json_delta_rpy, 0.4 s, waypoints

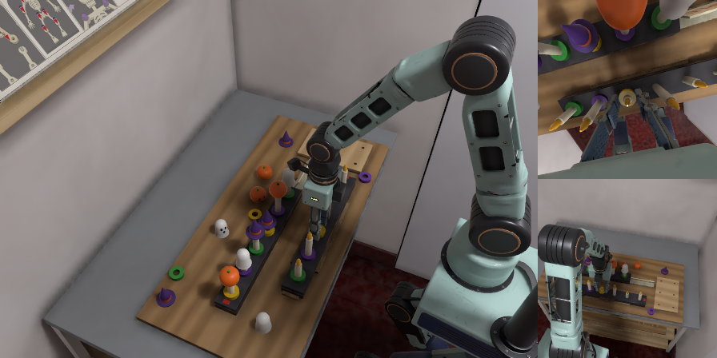R 388 44 85, 0 0 -100, 13 -99 0, 35. Base. Camera 90 715 1035, 38 -57 -73, -84 -54 -1

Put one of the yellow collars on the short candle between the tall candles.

{"arm": {"position": {"x": 0.4, "y": 0.0, "z": -15.4}, "rotation": {"roll": 0.0, "pitch": -0.3, "yaw": -0.3}, "grip": 0.32}, "base": {"forward": -0.2, "left": -0.1, "turn_left": 0.0}}
